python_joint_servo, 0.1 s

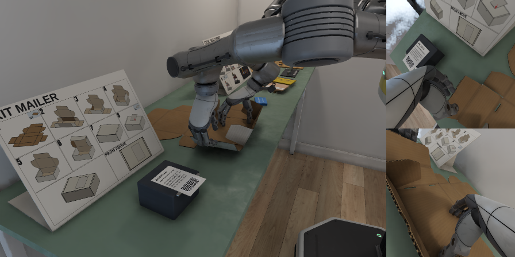R joints 98 40 -113 104 -136 39 -88, 590 -49 797, 1 0 -100, 91 41 1, 89, tips 10 -3 133, 25 101 136, 6 104 134, -11 104 131. L joints 86 64 -97 84 -76 72 -77, 611 242 886, -25 -56 -79, -26 -75 61, 27, tips 15 -29 134, 25 -71 135, 6 -72 135, -11 -73 132. Torso joints 660. Base. Camera 405 978 1282, 30 -84 -45, -94 -33 0
right.servo_j([1.707, 0.694, -1.980, 1.822, -2.366, 0.688, -1.543])
right.gripper.move(0.089)
right.move_thumb(0.010, -0.003, 0.133)
right.move_index(0.025, 0.101, 0.136)
right.move_middle(0.006, 0.104, 0.134)
right.move_ring(-0.011, 0.104, 0.131)
left.servo_j([1.507, 1.109, -1.697, 1.469, -1.328, 1.256, -1.340])
left.gripper.move(0.027)
left.move_thumb(0.015, -0.029, 0.134)
left.move_index(0.025, -0.071, 0.135)
left.move_middle(0.006, -0.072, 0.135)
left.move_ring(-0.011, -0.073, 0.132)
torso.move(0.660)
base.move(0.000, 0.000, 0.000)

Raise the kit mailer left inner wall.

right.servo_j([1.693, 0.680, -1.992, 1.802, -2.356, 0.673, -1.553])
right.gripper.move(0.086)
right.move_thumb(0.010, 0.001, 0.134)
right.move_index(0.025, 0.102, 0.136)
right.move_middle(0.007, 0.103, 0.135)
left.servo_j([1.531, 1.107, -1.672, 1.483, -1.282, 1.274, -1.250])
left.gripper.move(0.025)
left.move_index(0.025, -0.068, 0.134)
torso.move(0.659)
